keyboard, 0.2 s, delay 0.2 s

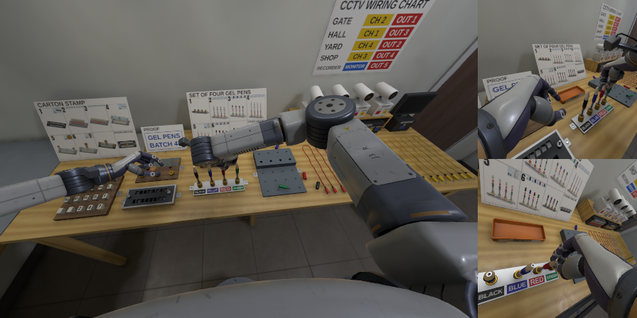R -62 515 409, -1 100 1, 50 0 87, 0, tips 9 44 122, 24 55 125, 6 53 124, -10 43 56, -22 42 51. L -305 477 372, 72 68 12, -13 30 -94, 10, tips 15 -29 124, 15 -64 125, 7 -44 74, -10 -40 66, -21 -39 60. Base. Head -7 49. Camera 651, 0 75 66, 100 0 0

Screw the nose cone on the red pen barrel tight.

R> a1 e1
